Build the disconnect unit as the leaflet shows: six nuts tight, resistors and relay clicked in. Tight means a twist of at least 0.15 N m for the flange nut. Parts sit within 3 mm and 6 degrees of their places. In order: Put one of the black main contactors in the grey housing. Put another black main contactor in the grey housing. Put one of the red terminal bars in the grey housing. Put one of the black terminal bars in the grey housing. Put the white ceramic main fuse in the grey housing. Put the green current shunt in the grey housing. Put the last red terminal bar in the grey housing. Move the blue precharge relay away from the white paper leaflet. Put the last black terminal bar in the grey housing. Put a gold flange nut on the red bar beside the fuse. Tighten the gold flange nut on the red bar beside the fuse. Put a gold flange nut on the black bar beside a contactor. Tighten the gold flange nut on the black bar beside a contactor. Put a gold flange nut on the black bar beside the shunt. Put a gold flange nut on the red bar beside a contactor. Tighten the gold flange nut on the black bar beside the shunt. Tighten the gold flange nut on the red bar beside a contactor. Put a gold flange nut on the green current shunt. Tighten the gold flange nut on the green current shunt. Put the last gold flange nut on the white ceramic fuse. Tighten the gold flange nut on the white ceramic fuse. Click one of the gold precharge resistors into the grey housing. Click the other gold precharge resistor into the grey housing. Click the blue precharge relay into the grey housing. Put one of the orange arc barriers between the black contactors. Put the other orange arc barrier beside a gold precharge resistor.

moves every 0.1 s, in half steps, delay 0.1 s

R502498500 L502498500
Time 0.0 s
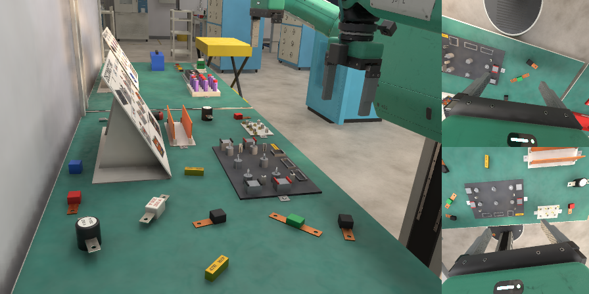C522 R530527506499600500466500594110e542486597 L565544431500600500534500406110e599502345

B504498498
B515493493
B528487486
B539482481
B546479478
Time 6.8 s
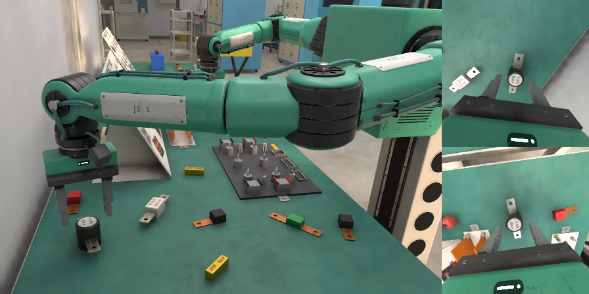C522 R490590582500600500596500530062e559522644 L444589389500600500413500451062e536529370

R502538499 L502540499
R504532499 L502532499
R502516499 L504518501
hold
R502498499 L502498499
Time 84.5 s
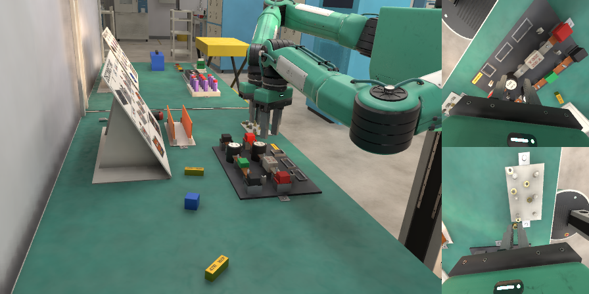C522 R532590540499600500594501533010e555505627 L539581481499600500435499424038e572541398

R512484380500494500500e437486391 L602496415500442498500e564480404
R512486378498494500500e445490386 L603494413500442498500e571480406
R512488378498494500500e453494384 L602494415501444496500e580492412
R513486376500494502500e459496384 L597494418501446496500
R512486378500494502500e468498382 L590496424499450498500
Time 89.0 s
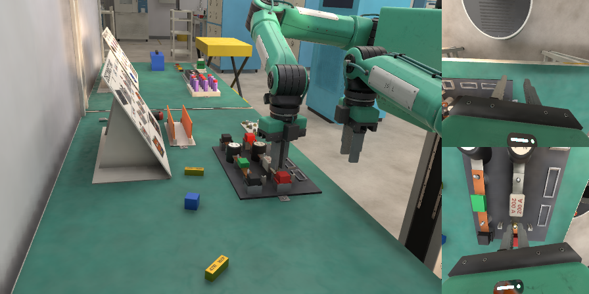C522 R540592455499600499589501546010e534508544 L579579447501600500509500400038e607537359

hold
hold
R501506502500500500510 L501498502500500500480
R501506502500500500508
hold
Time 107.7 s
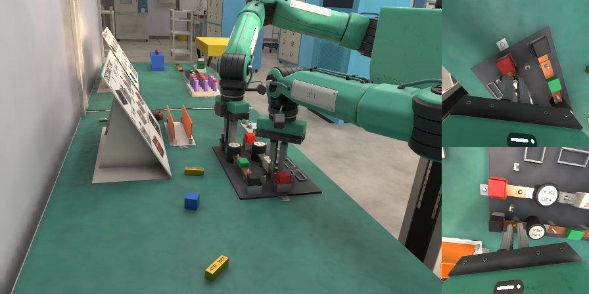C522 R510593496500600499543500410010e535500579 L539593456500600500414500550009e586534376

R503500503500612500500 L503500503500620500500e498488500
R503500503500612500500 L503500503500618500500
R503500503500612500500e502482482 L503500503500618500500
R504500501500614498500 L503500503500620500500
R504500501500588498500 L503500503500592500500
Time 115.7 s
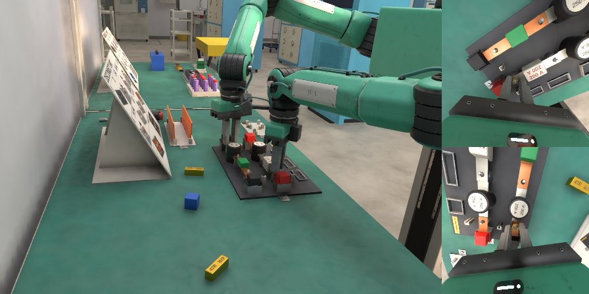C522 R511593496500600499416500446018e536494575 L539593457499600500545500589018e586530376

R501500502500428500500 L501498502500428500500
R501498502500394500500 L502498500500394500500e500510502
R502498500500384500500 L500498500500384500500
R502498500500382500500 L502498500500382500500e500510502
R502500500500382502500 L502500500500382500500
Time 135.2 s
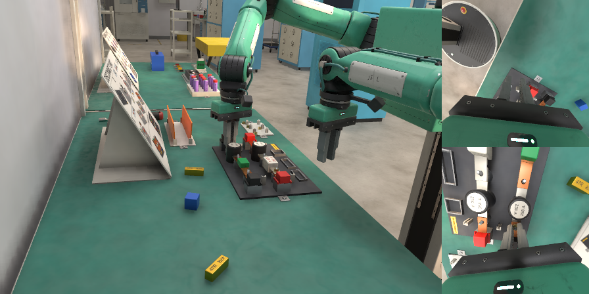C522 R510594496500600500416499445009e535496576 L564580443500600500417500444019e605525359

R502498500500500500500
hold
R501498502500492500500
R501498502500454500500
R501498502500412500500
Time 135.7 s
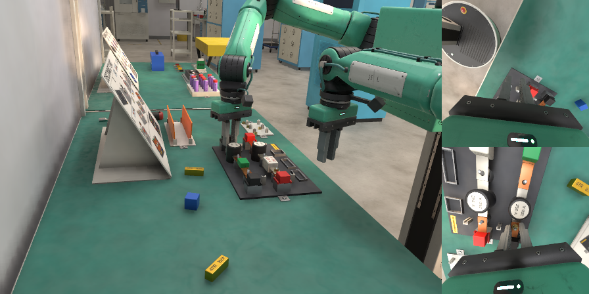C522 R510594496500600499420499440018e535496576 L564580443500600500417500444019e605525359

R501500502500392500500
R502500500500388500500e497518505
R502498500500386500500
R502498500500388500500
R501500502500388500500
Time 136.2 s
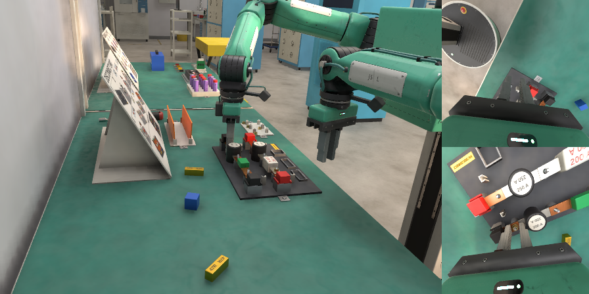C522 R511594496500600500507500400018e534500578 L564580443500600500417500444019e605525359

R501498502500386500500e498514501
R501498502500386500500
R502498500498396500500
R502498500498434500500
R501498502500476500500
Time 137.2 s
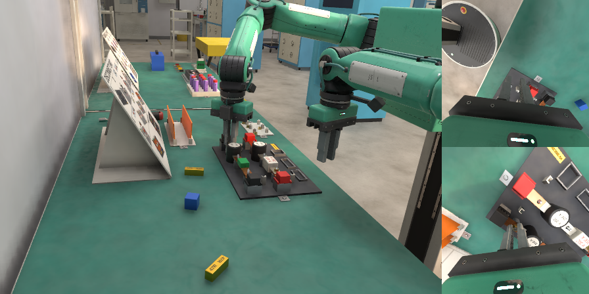C522 R511594496500600500589500455009e534505580 L564580443500600500417500444019e605525359

hold
R501498502500508500500
R501498502500548502500
R501498502500592502500e500488490
R501498502500616500500
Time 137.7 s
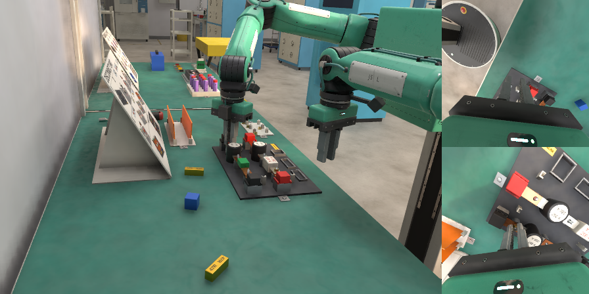C522 R511594497500600500576500435009e534505580 L564580443500600500417500444019e605525359

R500498500500620500500
R500498502500618500500e501486488
R501498502502618500500
R501498502502618500500
R501498502500610500500
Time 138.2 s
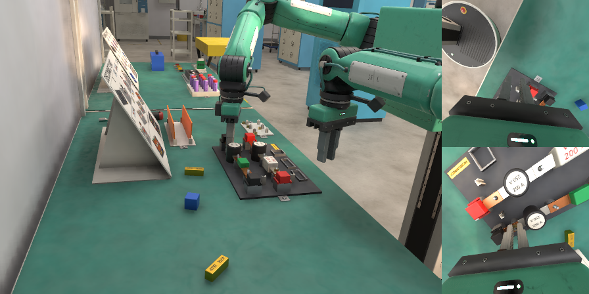C522 R511594496500600500478500403010e534500578 L564580443500600500417500444019e605525359

R501498502500570500500
R501498502500528500500
hold
hold
R501498502500500500510
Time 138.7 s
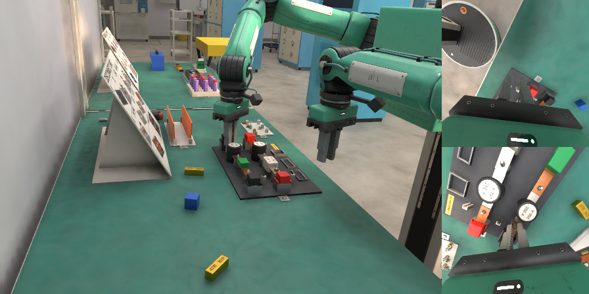C522 R511594496500600499440500420010e535498577 L564580443500600500417500444019e605525359

R501498502500500500508
hold
R502498500
R502496500
R502480500
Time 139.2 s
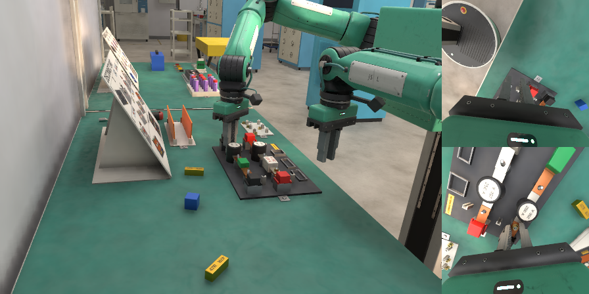C522 R510594497500600499439500420018e535498578 L564580443500600500417500444019e605525359

R504462507
R512456538500504500500
R520462571500510500500e522468565
R527476595500514500500
R530488608500514500500
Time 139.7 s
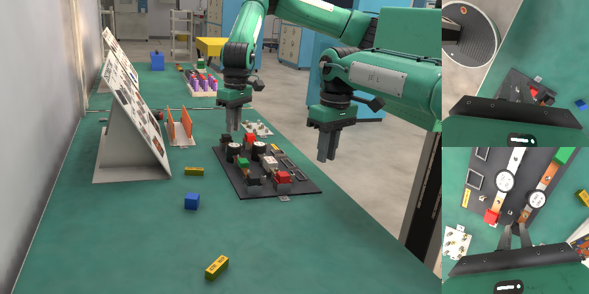C522 R513586506500600499436499423018e538493586 L564580443500600500417500444019e605525359

R531498612500516500500e537506605
R532504616500516498500e542528617
R533506614500516498500e549540616
R535506615502516500500e557548614
R532506610502516500500
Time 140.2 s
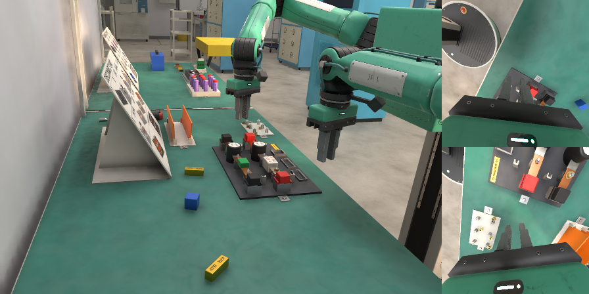C522 R521586537500600499425499434018e549495616 L564580443500600500417500444019e605525359

R530510601500514498500e565540589
R526520588500512498500e560548576
R522530573502510500500
R512532544502508500500
R506526518
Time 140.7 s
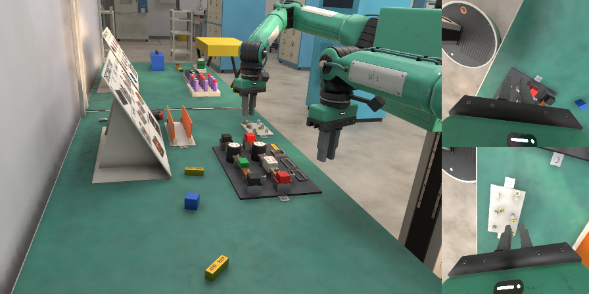C522 R528591561500600499418499443018e567507640 L564579444500600500417500444019e605525359

R503516503
hold
hold
hold
hold
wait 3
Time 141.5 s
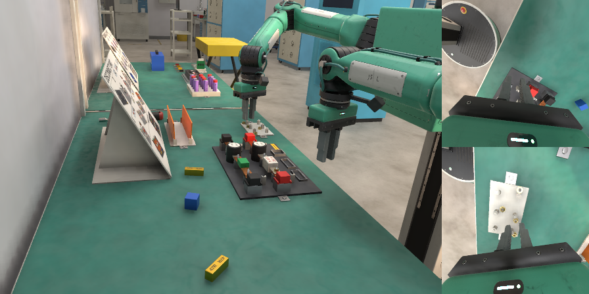C522 R528594562500600499417500444018e568509641 L564580444500600500417500444019e605525360

R502498499
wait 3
R500504498500486500500
R499512496500474502500
R499518496500480502500
R500520498500492500500
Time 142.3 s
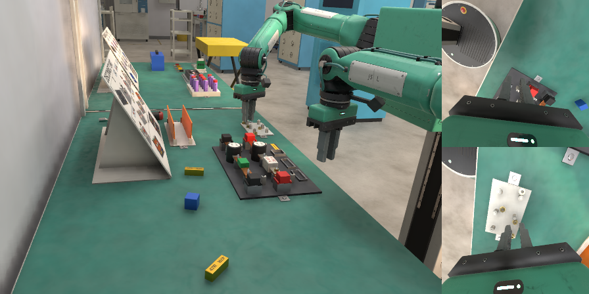C522 R528596561500600499424499435018e567509640 L564580443500600500417500444019e605525359

R502520500e494518499
R502516500e498524501
R502510500
hold
hold
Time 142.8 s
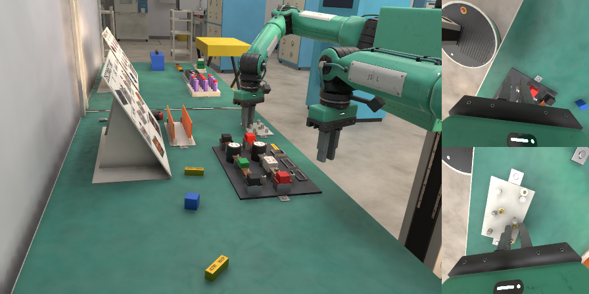C522 R527601561500600499425499433018e566513640 L564580444500600500417500444019e605525359

hold
R502498500500500500482
hold
hold
hold
hold
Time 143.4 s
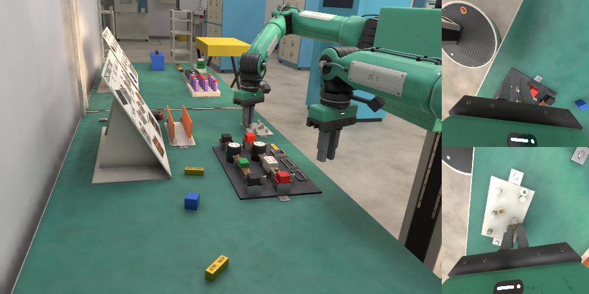C522 R527601561500600499425499433009e566513640 L564580443500600500417500444019e605525359

hold
R502478499
R502458492
R499448461500496500500
R497450425500492500500
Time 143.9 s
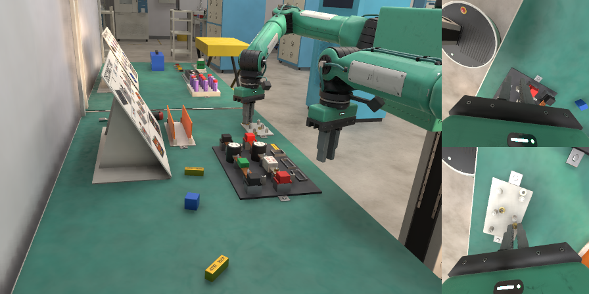C522 R527597561500600499425499433009e567512641 L564580444500600500417500444019e605525359

R493460398502488500500e430470424
R494474386500488500500e423472406
R495480380500488500500e425480398
R494482377500486502500e432486396
R495484373498486501500e438488387
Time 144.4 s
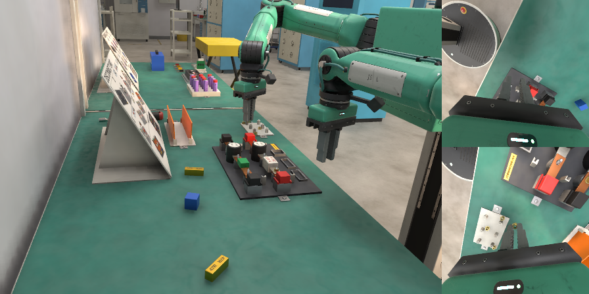C522 R526588535500600500432500427009e550505621 L564580443500600500417500444019e605525360

R494486375498486500500e447490385
R494484377500486500500
R494484375500486502500
R492484375498486501500
R493486379498486500500
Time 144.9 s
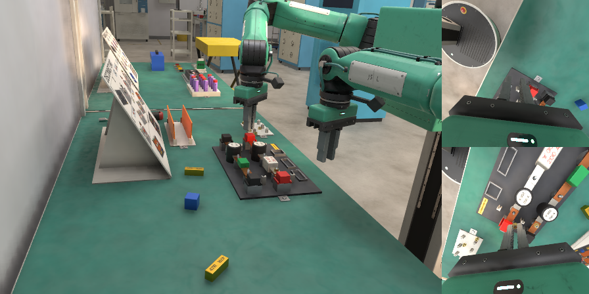C522 R524584500500600500443500418009e536503589 L564580443500600500417500444019e605525360

R494486377500486502500
R494486377500486502500e494504377
R492490383498488501500e501508383
R493498391498488501500
R496518411498490501500
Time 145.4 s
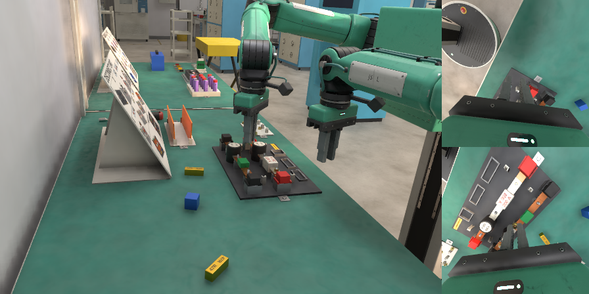C522 R522581467500600500453500411009e533504557 L564580443500600500417500444019e605525360

R497534434500492502500
R496540466
R498534491
R500520502
hold
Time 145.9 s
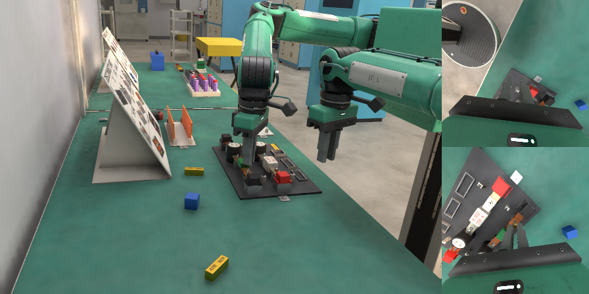C522 R521589451500600500459500409009e535511541 L564580443500600500417500444019e605525360

hold
hold
hold
R501498504
R501498506
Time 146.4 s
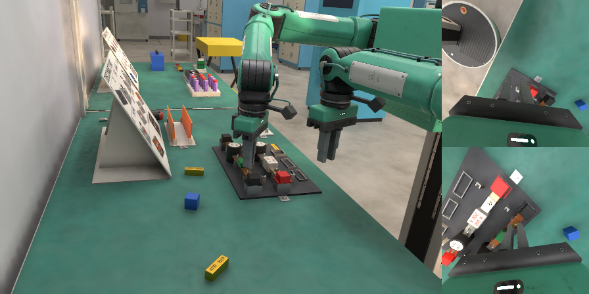C522 R521589451499600500459500409009e535511541 L564580443500600500417500444019e605525359

R501496506
hold
hold
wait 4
R501502502
R501506502498500500500
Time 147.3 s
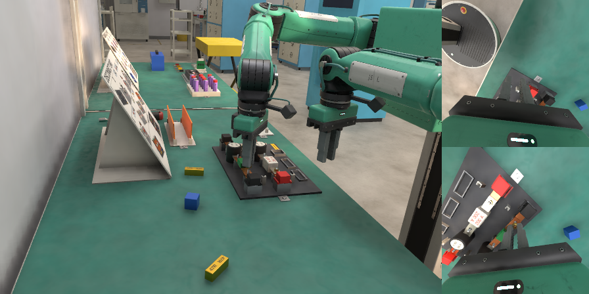C522 R521589452499600500459500409009e535511542 L564580443500600500417500444019e605525359

R502510500
R500514502
R501514502
R501512502
R503506503
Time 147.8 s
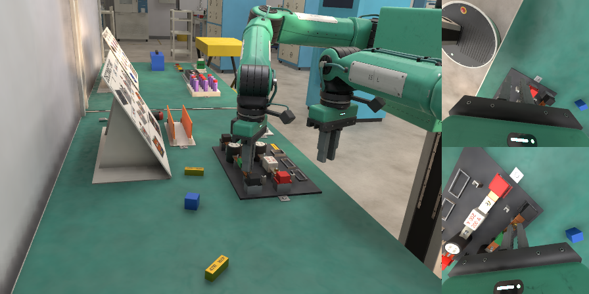C522 R521592452500600499459499409009e534513542 L564580443500600500417500444019e605525359

hold
hold
R503506503500500500510
R503506503500500500509
hold
hold
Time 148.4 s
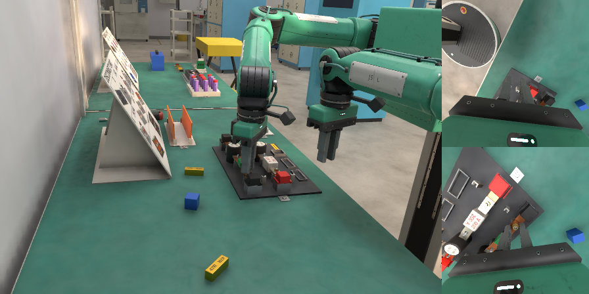C522 R521594452500600499459499409018e534514542 L564580443500600500417500444019e605525359

R501492502 L500498502500498500500
R501476504 L493498504500484500500
R502458511500494500500 L482498506500466500500
R508454545500468500500 L467500511498440500500e476496515
R513460585500440500500 L456502514498418500500
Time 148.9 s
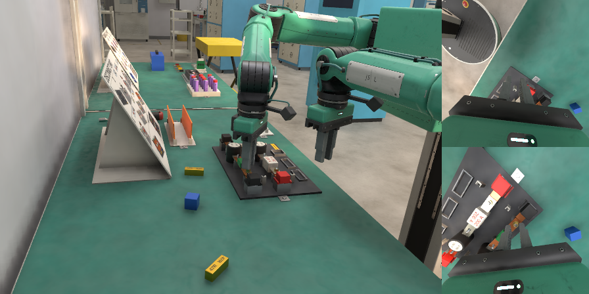C522 R521589453500600499460499408018e534511543 L562580443500600500425500434019e603525360

R516478615500422500500 L449500517500408500500
R520492626500414498500e494490620 L447500514500404500500
R523502631500408498500e502494624 L446500512500402500500
R521504630500408498500 L448502512500402502500
R521506630502408499500 L448502512500402502500
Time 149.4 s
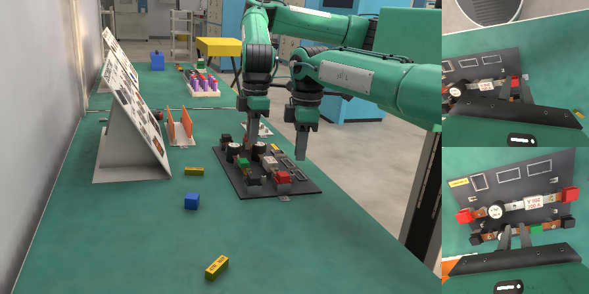C522 R525584481500600499529499404018e533507572 L548580447501600500499500400019e595525367

R520504632502406500500 L445502514500402502500
R521504630500408500500 L445500514500404502500e468502532
R520504632500408498500 L446500512500402500500e470502530
R521504630502408499500 L448500512500402502500e473502529
R520506624502410500500 L450506513500404502500e472504530
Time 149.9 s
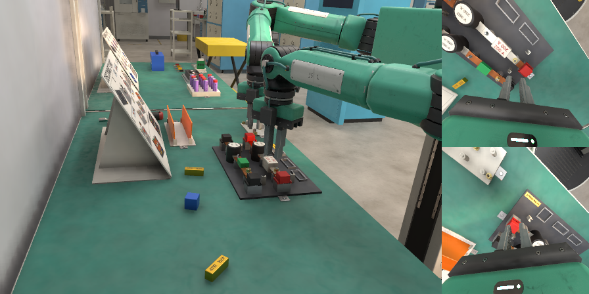C522 R530586516500600499591500460018e541508606 L533581450500600500579500438019e587527374

R518516609500420500500 L452516511500410502500
R516528590500436500500e552516574 L459526509500422502500
R510534554502460500500 L474532504500452502500
R505532522502482499500 L490532500500478502500
R503520503
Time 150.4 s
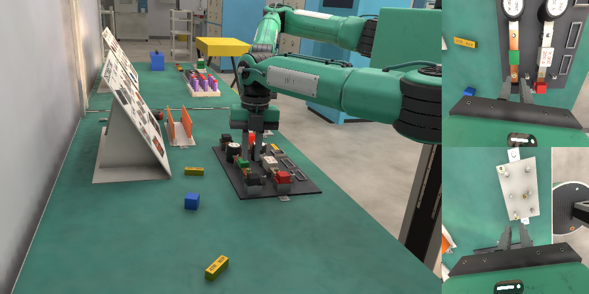C522 R533591542499600500597501523018e555512629 L521586453500600500600500507019e581530381

R502506499500500500500 L500504498
hold
hold
hold
hold
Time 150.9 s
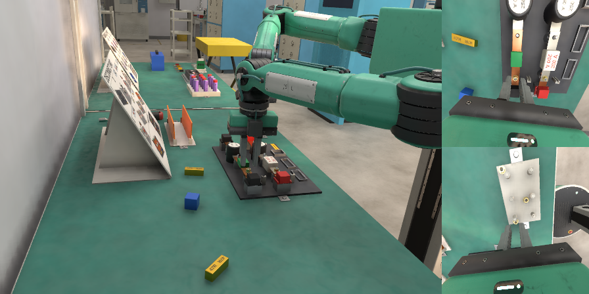C522 R533594543500600500597500525018e555513629 L521589453499600500600501510019e581531381

L503498497
R503498497 L503498497
R503498495
hold
hold
R502498500
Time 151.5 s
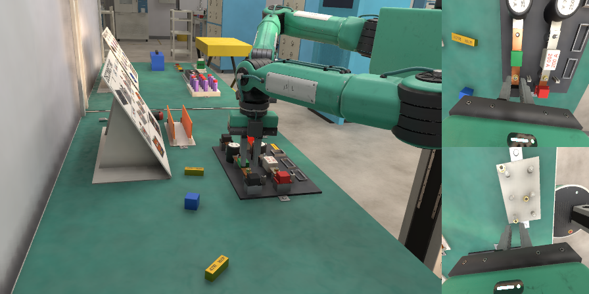C522 R533594542500600500597500525018e555513629 L521589453499600500600501510019e582531381

hold
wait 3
R505504497500498500500 L502504500502494500500
R507512496500494502500 L502508500502490500500
R505518497 L502514499
R502520499 L502518499
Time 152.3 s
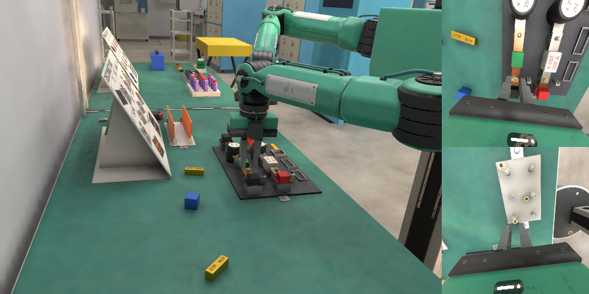C522 R534596542499600500596501527018e555514629 L521590453499600501599501514019e582532381

R502520500
R502518500 L502502500
hold
R502502499
hold
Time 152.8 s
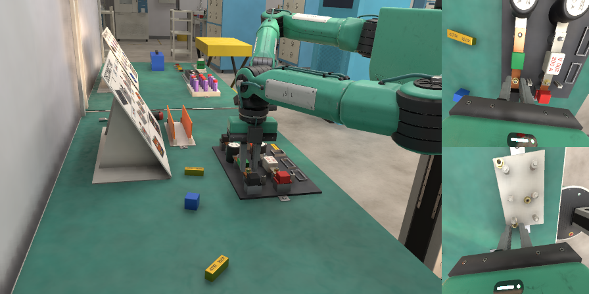C522 R534601542499600500596501527018e554516628 L521592453499600501599501514019e582533381

hold
R502498500500500500482
hold
hold
hold
hold
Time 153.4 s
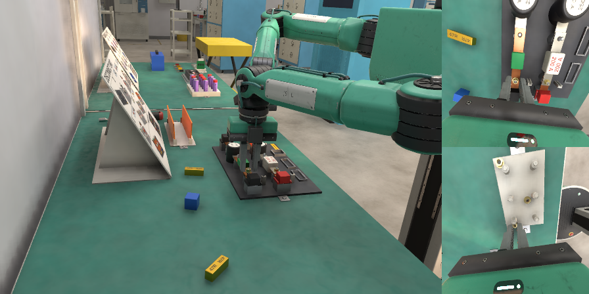C522 R534601542499600500596501527009e554516628 L521592453499600501599501514019e582533381

hold
L502500499500500500482
hold
hold
hold
R502488499 L502498499500524500500
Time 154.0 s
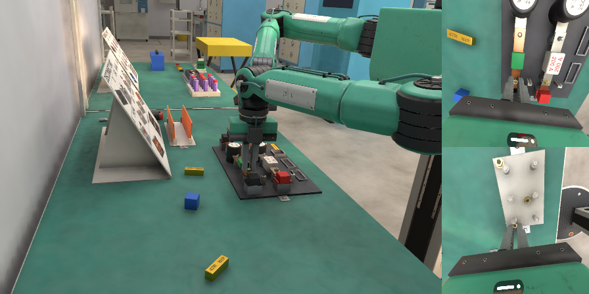C522 R534601542499600500596501527009e554516628 L521592453499600501599501514009e582533381

R500470498 L502498499500568500500e498490501
R501454488500482500500 L502498499500600500500
R499446471500452500500 L502498499500610500500
R496452456502428500500e474472463 L502498499500612500500
R494466445500414498500e466476451 L502498499500612500500
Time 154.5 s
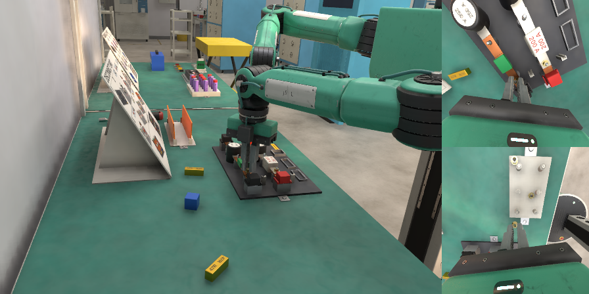C522 R534591538499600499587501549009e553513627 L521592453500600501582500443009e582532381

R495480443500408498500e465484447 L502498499500610502500
R494486445500406500500 L502498500498612501500
R496486446500406500500 L500498500498612500500e494494507
R494486445500406500500 L500498500500612500500
R494488445500406502500 L500498500500610500500e498488501
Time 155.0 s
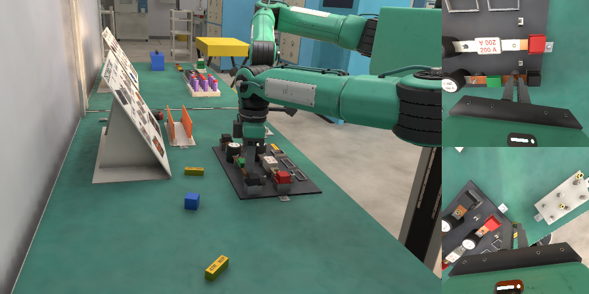C522 R532586523500600500519500598009e545508614 L521592452500600500492500400009e581530381

R494490445500406502500 L502498500500610502500
R495488443500406500500 L502498500500612502500
R495488443500404500500e478498445 L502498500500614500500
R496496448500410500500e481498450 L502498500498612500500
R496508454498420501500e484508455 L502498500498610501500
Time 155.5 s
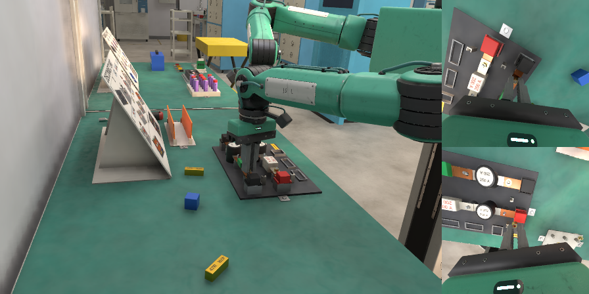C522 R530584508499600500437499578009e539508600 L521592452500600500410500456009e581529381

R496520464498440501500 L502498500500612502500
R498526481500468500500 L502498500500612500500
R501522494500488500500 L501498502500614500500e497496503
R502510500 L501498502500614500500
L502498500500612500500
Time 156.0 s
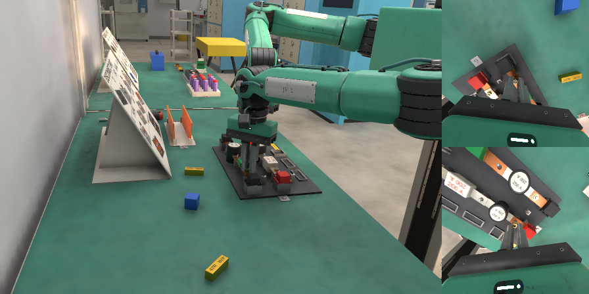C522 R529589501499600499413500549009e536511592 L521593452499600500417499555009e581527381

L502498500500610502500e497498503
L504498501500612502500
L504498501500612500500
L504498501500586500500e497498503
L504498501500542500500
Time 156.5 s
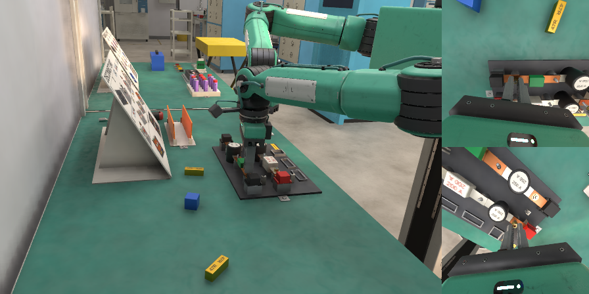C522 R529589502499600499413500550009e536511592 L521593453499600501503499600009e581527381

hold
hold
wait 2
R504498501
R503498503
hold
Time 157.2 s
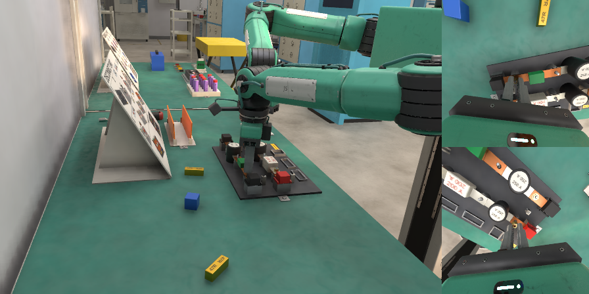C522 R529589502499600499413500550009e536510592 L521593453499600501514499599009e581526381

hold
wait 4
R502504500502498500500
R502508500
R502512500
R502514500
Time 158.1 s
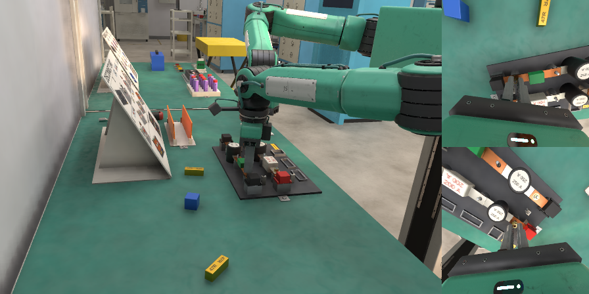C522 R529590502499600500413499549009e536511592 L521593453499600501514499599009e581526381

R504514501
R502512500
hold
hold
L504498501500498498510
